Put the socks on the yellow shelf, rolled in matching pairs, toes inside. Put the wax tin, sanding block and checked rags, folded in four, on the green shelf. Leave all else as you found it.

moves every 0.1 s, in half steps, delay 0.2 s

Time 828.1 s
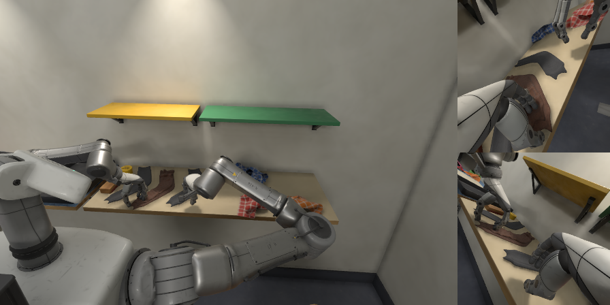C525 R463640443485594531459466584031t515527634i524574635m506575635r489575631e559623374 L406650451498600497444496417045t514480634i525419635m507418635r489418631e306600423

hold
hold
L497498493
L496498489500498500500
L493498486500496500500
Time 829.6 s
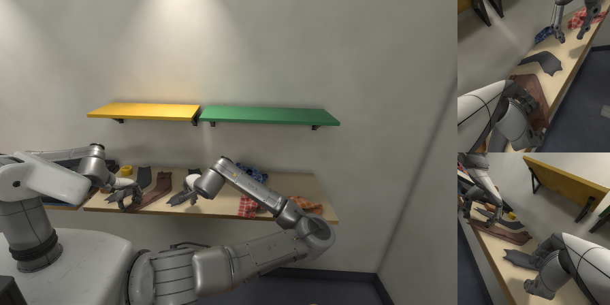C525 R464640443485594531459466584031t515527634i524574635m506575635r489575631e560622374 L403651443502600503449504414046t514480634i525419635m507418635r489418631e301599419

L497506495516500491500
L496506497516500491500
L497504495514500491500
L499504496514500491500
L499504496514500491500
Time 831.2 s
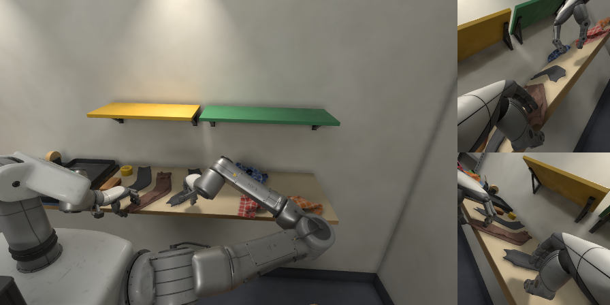C525 R464640443485594531459466584031t515527634i524574635m506575635r489575631e560622374 L402653442520592534454539420046t514480634i525419635m507418635r489418631e294609414

L493498486500500498500
L493500486
L494500489502500498500
L496500491
hold
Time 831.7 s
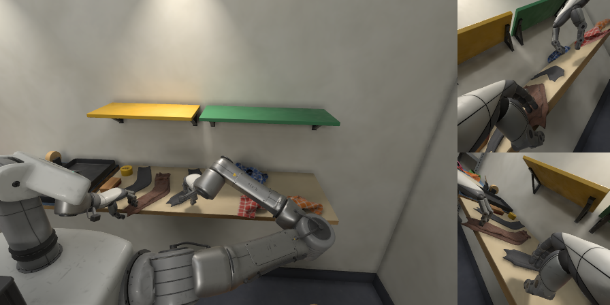C525 R464640443485594531459466584031t515527634i524574635m506575635r489575631e560622374 L401654439520592535454540421046t514480634i525419635m507418635r489418631e292609413

hold
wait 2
L498498498
Lt500497500i500502500m500503500r500503500
L500496500t501495500i500504500m500505500r500505500
L502496502
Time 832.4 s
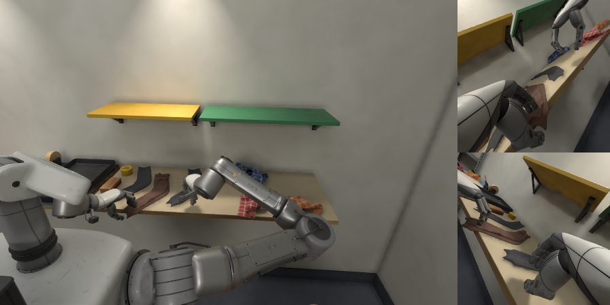C525 R464640443485594531459466584031t515527634i524574635m506575635r489575631e560622374 L401654439521591535454541421046t514480634i525419635m507418635r489418631e292609413

L504496503t501496500i500504500m500505500r500505500
L502496502t500497500i500504500m500505500r500505500
L502496502i500504500m500505500r500505500
L502496500t500497500i500504500m500505500r500505500
L502496500t500497500i500504500m500505500r500505500
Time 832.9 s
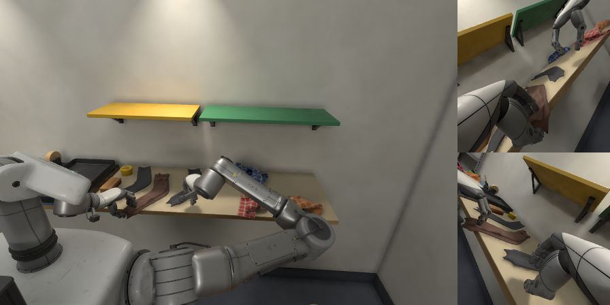C525 R464640443485594531459466584031t515527634i524574635m506575635r489575631e560622374 L401653440521591535454541421032t515474634i525425635m507426635r489426631e292609413

L502496502t500497500i500504500m500505500r500505500
L502496502t500497500i500504500m500505500r500505500
L502496500t500497501i500504501m500505500r500505500
L502494500498500502500t501497500i500504500m500506499r500505500
L502494502t501496500i500505500m500506500r500505500
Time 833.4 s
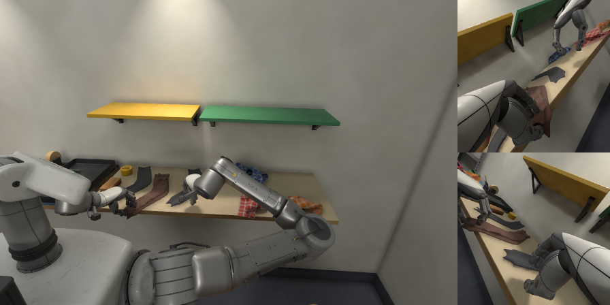C525 R464640443485594531459466584031t515527634i524574635m506575635r489575631e560622374 L402652441521591535454541421022t515470634i525431635m507432636r489434631e293608414

L502496502498500502500t501495500i500506500m500506500r500505500
L500496502498500502500i500505500m500505500r500505500
L500494502498500502500t501496500i500506500m500506500r500505500
Lt501495500i500506500m500506500r500505500
Lt501495500i500506500m500506500r500505500
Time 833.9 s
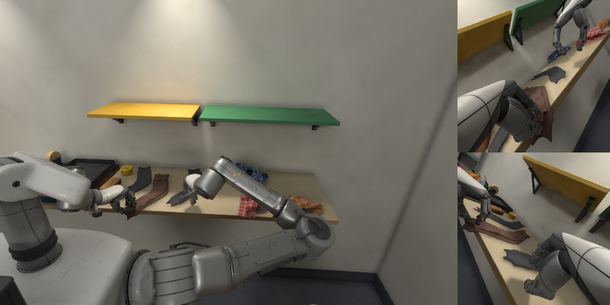C525 R464640443485594531459466584031t515527634i524574635m506575635r489575631e560622374 L402651442519592533454538420009t516464634i525439636m507440636r489442631e294607415

Lt501495500i500507499m500507499r500505500
Lt501495500i500507499r500504500
Lt501494500
Lt501493500
Lt501494498
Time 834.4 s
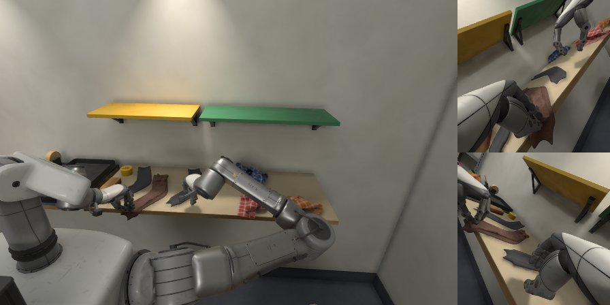C525 R464640443485594531459466584031t515527634i524574635m506575635r489575631e560622374 L402651442519593533453538420000t517460635i526445636m507446636r489448632e294606415

Lt502479492i496511495m499508496
Lt504466485i494519492m498512494
Lt505459480i493522489m498514493
Lt505460480
Lt505460479
Lt504465483i494518491m499509494r500497500
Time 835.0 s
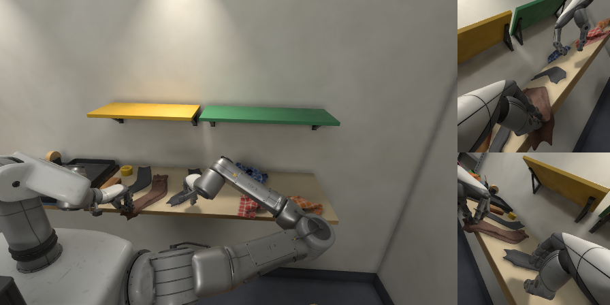C525 R464640443485594531459466584031t515527634i524574635m506575635r489575631e560622374 L402651442519593533453538420000t517459635i526446636m506448636r489449631e294606415

L499502496t501486493i498501498m499494499r500492500
Lt498512498i500480501m500478500r500472502
L497502495t497522500i499479500m499474501r500470502
Lt496527501i499476499m499477500r500479500
L497500495t497516501i499487499r500493498
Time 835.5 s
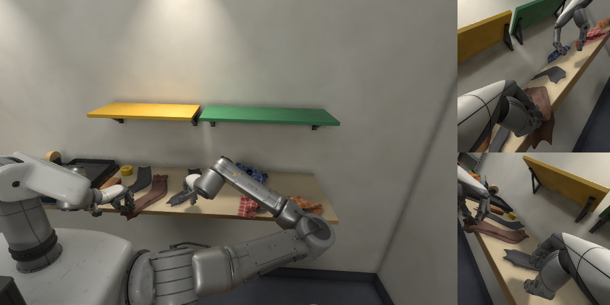C525 R464640443485594531459466584031t515527634i524574635m506575635r489575631e560622374 L402651441519593533453538420007t517459633i526437636m507435635r489432633e293607414

Lt499504500m500497500r500500498
L498500498i500499500
hold
L500502498i500501500
L500502498
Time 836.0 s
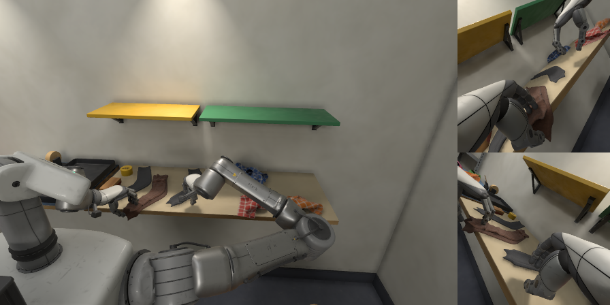C525 R464640443485594531459466584031t515527634i524574635m506575635r489575631e560622374 L402652441519593533453538420044t514480634i525419635m506419636r489419631e293607414

L500502500500498500500
L500502500
L500502500500498500500
L500502500
L502502502502498498500
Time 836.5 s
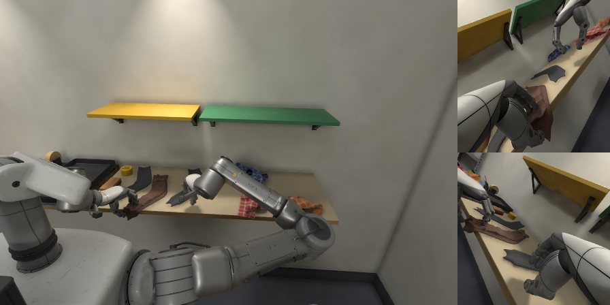C525 R464640443485594531459466584031t515527634i524574635m506575635r489575631e560622374 L402652441519593533454538419044t514479634i525420635m506419636r489419631e294608415

L502502502502496498500
L502502502
hold
L502500500m500500499
hold
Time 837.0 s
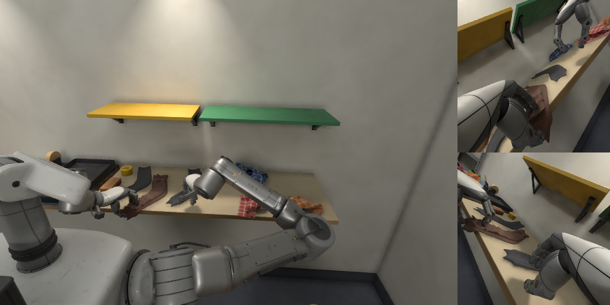C525 R464640443485594531459466584031t515527634i524574635m506575635r489575631e560622374 L402653442519592534456539419043t514479634i525420635m506419636r489419631e295609416

hold
hold
L498502498
hold
L498502498i500499501
Lm500500501
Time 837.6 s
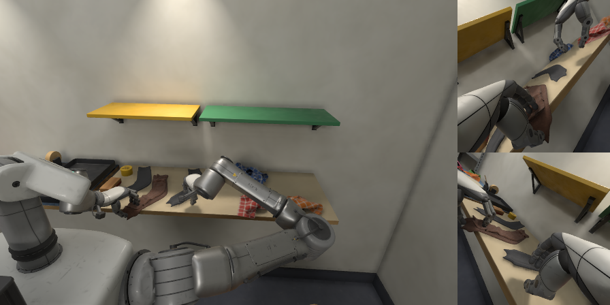C525 R464640443485594531459466584031t515527634i524574635m506575635r489575631e560622374 L403654442519592534456539419043t514479634i525420635m506419635r489419631e295610416

hold
L500500500500498500500
hold
Li499500499
hold
Li500500499
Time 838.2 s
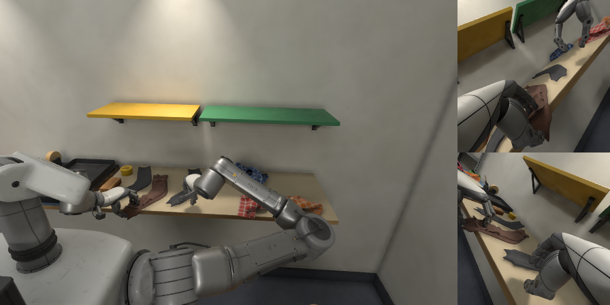C525 R464640443485594531459466584031t515527634i524574635m506575635r489575631e560622374 L403654442518592535457539419044t514479634i525419636m506419635r489419631e295610416

L502502502i500501500
L503502505
L505500507i500501500
L504500509
L504502511
L504502509
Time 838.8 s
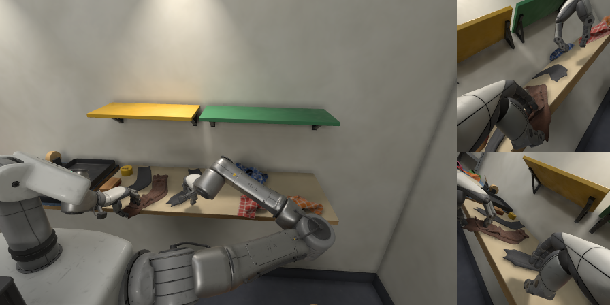C525 R464640443485594531459466584031t515527634i524574635m506575635r489575631e560622374 L404654444518592535457539419043t514479634i524420635m506420635r489419631e296610417

L505502507m501499500
L503502507
Li501499500
hold
Li500499501
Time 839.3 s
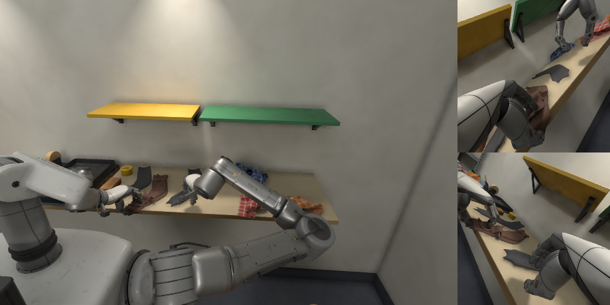C525 R464640443485594531459466584031t515527634i524574635m506575635r489575631e560622374 L405654446518592535457539419043t514479634i525420635m507419635r489419631e297610417

Lm499500501
L500500498500500500500t500502500i500497501m499497501r500497500
L500502498502500498500t500503500i500497500
L498504500505500497500i500497500m500496500r500498500
L498504498507500495500t500501500
L498504498509500496500
L498504498511500496500
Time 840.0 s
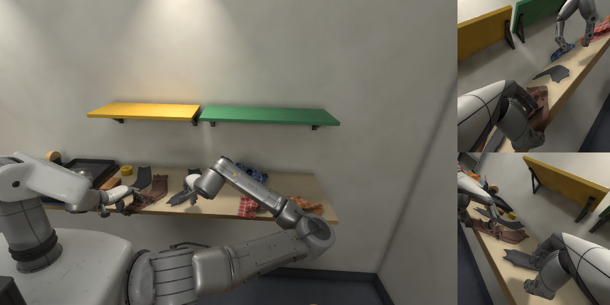C525 R464640443485594531459466584031t515527634i524574635m506575635r489575631e560622374 L405654446520591537457542420050t513482634i525416636m506416636r489416631e296612417

L498504498511500494500i500500499m500501500
L499504496509500494500
L498502498509500494500
L498502498507500495500i500501500
L498502498505500497500m500502500
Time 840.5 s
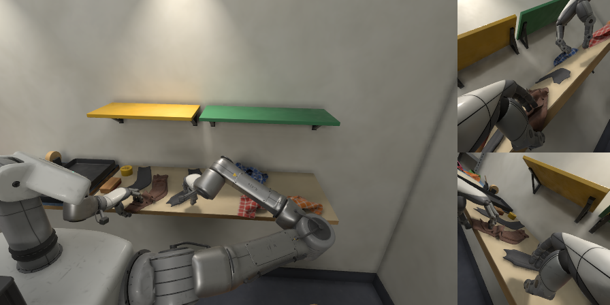C525 R464640443485594531459466584031t515527634i524574635m506575635r489575631e560622374 L405655446524586545460551424050t513482634i525415635m507415635r489416631e295617415

hold
hold
L498498498i500502501m500503500r500502500
L497498495i500505500m500506500r500505500e499512496
L497496493e496534491
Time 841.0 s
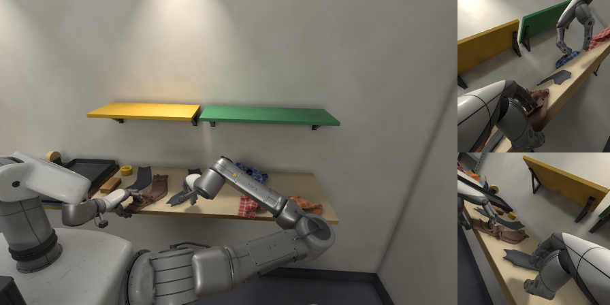C525 R464640443485594531459466584031t515527634i524574635m506575635r489575631e560622374 L405655446526584548461554426050t513482634i525416635m507416636r489417631e294618415

Lt500496499i500503499m500501499r500505500e497560485
L499498496t501484498i499508499m500504499r500504500e495570483
L497498495t500497500i500502500m500502500r500501500e498566481
L497498495t500499500i500500501m500501500e499542487
L496498497502500500500t500496500i500503500m500503500r500502500e500520492
